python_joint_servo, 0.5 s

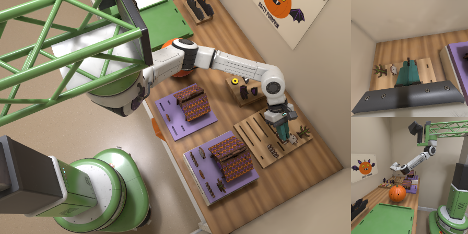R joints -37 55 86 83 -88 -58 -129, 826 -249 152, 5 -70 -71, -100 -7 0, 5. Torso joints 570. Base. Camera 331 -334 1076, 16 33 -93, 90 -43 0
arm.servo_j([-0.652, 0.957, 1.493, 1.451, -1.533, -1.006, -2.246])
arm.gripper.move(0.005)
torso.move(0.570)
base.move(0.000, 0.000, 0.000)

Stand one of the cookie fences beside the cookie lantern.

arm.servo_j([-0.990, 0.970, 1.612, 1.875, -1.494, -1.094, -2.386])
arm.gripper.move(0.003)
